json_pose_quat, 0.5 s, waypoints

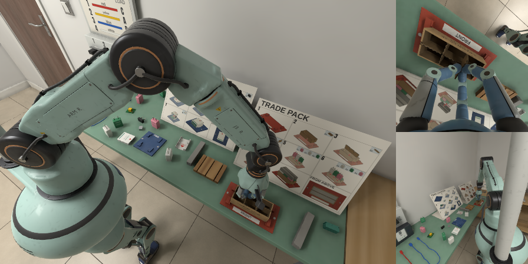R 273 -506 907, -1 -5 -100, -1 100 -5, 0, tips 0 -10 146, 6 4 146, -6 4 146. Base. Camera -69 -494 1537, 59 34 -73, 52 -86 2
{"arm": {"position": [0.273, -0.506, 0.907], "rotation": [0.005, 0.004, -1.000, 0.023], "gripper": 0.000, "thumb": [0.000, -0.010, 0.146], "index": [0.006, 0.004, 0.146], "middle": [-0.006, 0.004, 0.146]}, "base": [0.000, 0.000, 0.000]}

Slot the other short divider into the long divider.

{"arm": {"position": [0.273, -0.506, 0.899], "thumb": [0.000, 0.001, 0.141], "index": [-0.006, -0.004, 0.138], "middle": [0.006, -0.003, 0.138]}}
